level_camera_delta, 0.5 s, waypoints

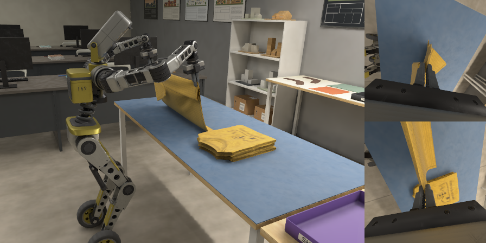R 87 342 1646, 20 97 11, 86 -22 46, 4. L -210 343 2202, 20 97 10, 86 -23 45, 5. Base. Camera 646, 1 32 95, 100 -3 0

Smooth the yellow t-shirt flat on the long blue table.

R484457491499500503496 L483456492498500502495 B500500500
